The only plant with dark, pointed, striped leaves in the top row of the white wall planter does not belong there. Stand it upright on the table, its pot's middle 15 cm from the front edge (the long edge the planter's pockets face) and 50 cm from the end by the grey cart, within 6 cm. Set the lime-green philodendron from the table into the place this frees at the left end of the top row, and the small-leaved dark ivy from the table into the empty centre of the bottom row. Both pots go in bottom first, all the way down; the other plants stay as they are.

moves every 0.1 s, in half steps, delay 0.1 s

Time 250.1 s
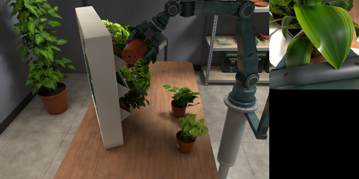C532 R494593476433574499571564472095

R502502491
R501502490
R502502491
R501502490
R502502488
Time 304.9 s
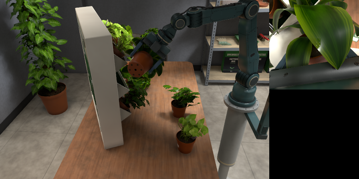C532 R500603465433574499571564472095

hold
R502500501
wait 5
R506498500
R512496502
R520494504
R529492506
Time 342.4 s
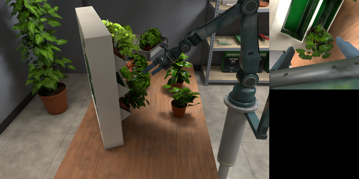C532 R510639506425566504547549573110

R546570494476568454500
R546566494482572459500
R546564494488576461500
R549560491495578465500
R550558490502578470500
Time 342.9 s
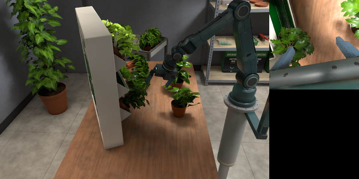C532 R522656504465590526593531519110

R546556489506574474500
R542558491511570478500
R536564491512560479500
R529570493514550480500
R521576500514538480500
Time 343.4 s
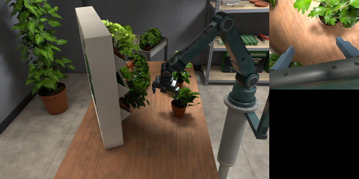C532 R532671502506590542592512462110

R516582506514528480500
R514586509513522482500
R514588509513520482500
R514588509511520483500
R514582509510518485500
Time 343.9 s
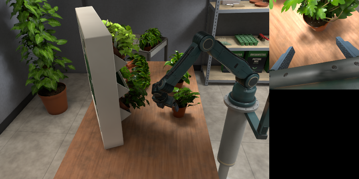C532 R536693503532581548581503442110

R515568507510514488500
R513556506508510491500
R509538505505508494500
R505524504
R502510501501502498500
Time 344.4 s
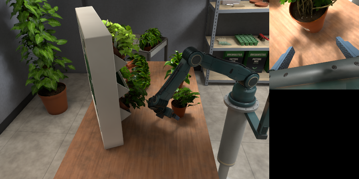C532 R540708505544575550574500433110

hold
R500500500
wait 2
R506502505
R514502512
R525502523
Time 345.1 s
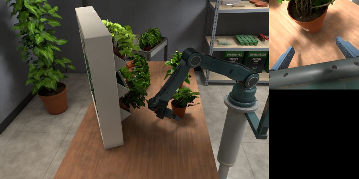C532 R541709505545574550574500433110

R534504531
R542506537
R545506540
R542506540
R538506539
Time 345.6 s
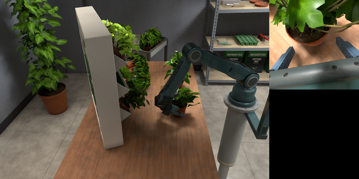C532 R551710515545574550574500433110

R533506535
R530506533500500500492
R522504524
R516502516
R506500508
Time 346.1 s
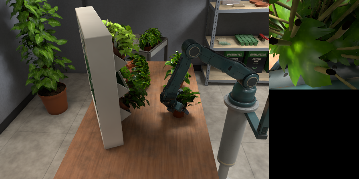C532 R557711522545574550574500433110

R502500504500500500492
R500500500500500500492
R500500500500500500492
R500500500500500500492
hold
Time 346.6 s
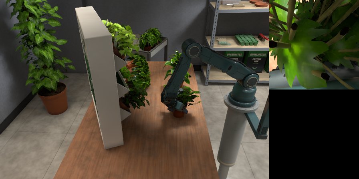C532 R558711523545574550574500433091

hold
R500500500500500500492
hold
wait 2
R500494500
R500486500
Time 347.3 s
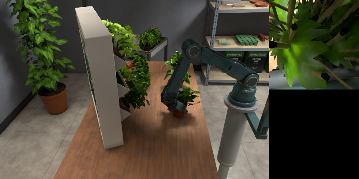C532 R558711523545574550574500433091

R499472502500498500500
R495464503500492500500
R489456509500482500500
R482454516500472500500
R474458525500460500500
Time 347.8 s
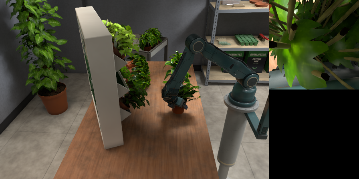C532 R556703524540575553580500440091

R467462530500450500500
R463464534498442499500
R458468535498436499500
R455470535500432500500
R455470532500432500500
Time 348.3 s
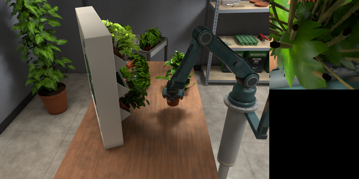C532 R547694532510575565599499485091

R456470531497434500500
R457472527497434500500
R457476524498434499500
R458478519500434500500
R457480517500434500500
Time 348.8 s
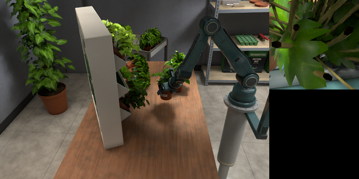C532 R535687540469576557588499548091

R458482512500438500500
R460484511498440499500
R463484510500440500500
R463482510499442502500
R461482509499442502500
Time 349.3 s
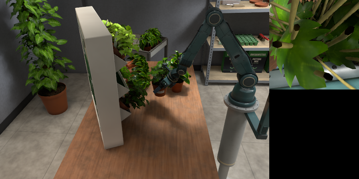C532 R526684543446577535555500584091

R458480507499442504500
R455480504501444508500
R446480496500448518500
R437480489498454527500
R426478482495462537500
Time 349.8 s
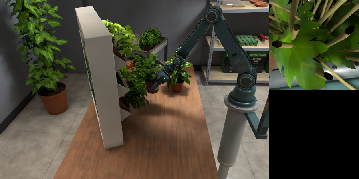C532 R513679543430571505510503599091

R418478476494472545500
R417480475491480548500
R420480477490488546500
R426484480489494541500
R430488478490496536500
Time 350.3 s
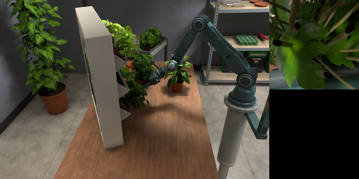C532 R493674538409539486488508599091

R433492478493496528500
R434494479494498523500
R437494479495500519500
R440496481493500518500
R450494485496500515500
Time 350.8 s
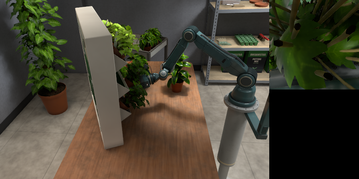C532 R476672533403517483484511598091

R462496486495500512500
R473496488498500509500
R482498493
hold
hold
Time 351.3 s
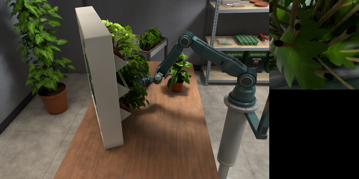C532 R468671530402509482483512598091

R500500500500500500500
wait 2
R496502499500500503500
R492506501498500506500
R484514500497500510500
R480520499497502510500
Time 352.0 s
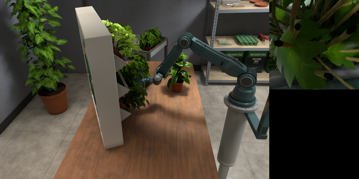C532 R467672530402506482483512598091

R475526495498502509500
R474520494
R473524495500500503500
R471522497
R473520501
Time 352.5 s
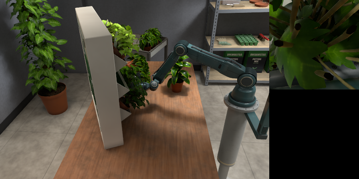C532 R461677530402500483483513598091

R478514508
R481510513
R483508514
R487504513
R492506509
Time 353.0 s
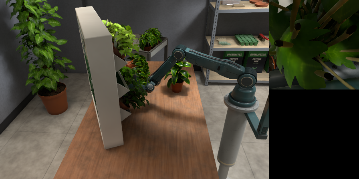C532 R455681532402498483483512598091

R493504505
R496502502
hold
hold
R497502497500498497500
R497502497501498498500
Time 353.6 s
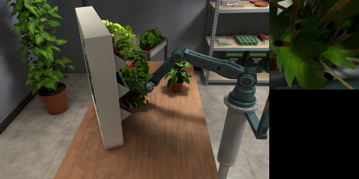C532 R455682533401498483483512598091

R497504497502496501500
R497506497503496503500
R495506496505494504500
R497504495505494504500
R498504496503496503500
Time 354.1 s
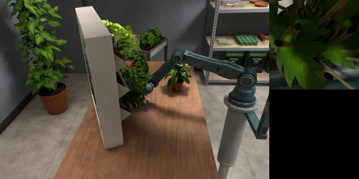C532 R454682533402494480480511597091

hold
R500498500502500501500
hold
hold
hold
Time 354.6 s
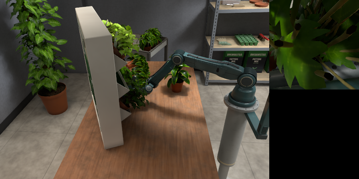C532 R454683532403493478478509597091

R500500500500500500515
hold
hold
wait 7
R502500501
R507502501
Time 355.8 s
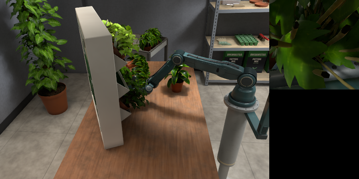C532 R454683532403493478478509597106

R516502503
R527502505
R539500509
R549502510
R553500511
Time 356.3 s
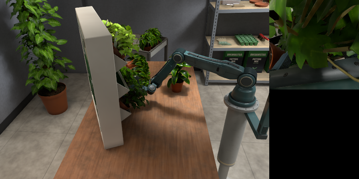C532 R460683533403493479478508597106

R555500512500500497500
R559496513498500490500
R564490514494502485500
R571484515492504478500
R577478515490508471500
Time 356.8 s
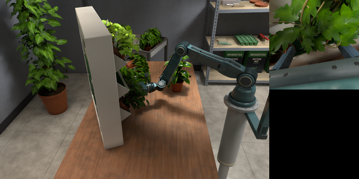C532 R476682537402500480480513597106

R580474517489510470500
R575476513489508473500
R561482512492506478500
R542488506494506485500
R523494504496504492500
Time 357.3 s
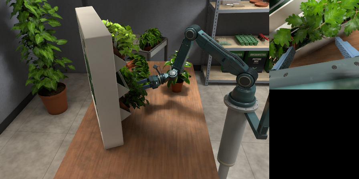C532 R494676540403521486491524597106

hold
hold
hold
hold
R505492494
R512482486500498497500
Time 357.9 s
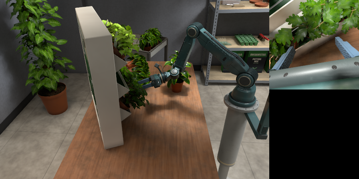C532 R496676540404523487493525596106

R523468472500498494500
R531458460499496492500
R540448450499496492500
R544442448501496493500
R545444449501496493500
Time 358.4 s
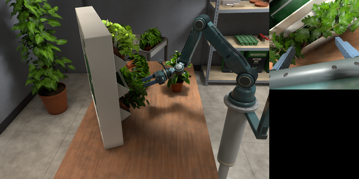C532 R503666531405529484492526596106

R540450455501496496500
R528464466
R519478477501498498500
R509490489
hold
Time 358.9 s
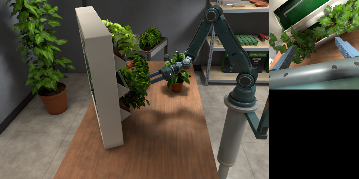C532 R511656523407532482491525596106

hold
hold
R500500500
hold
hold
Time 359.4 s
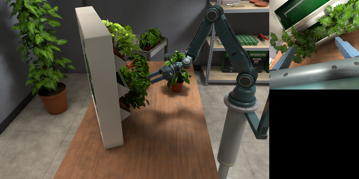C532 R511656522407532482490525596106

hold
hold
hold
hold
hold
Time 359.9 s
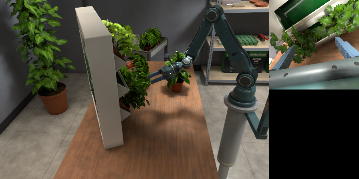C532 R511656522407532482490525596106

done
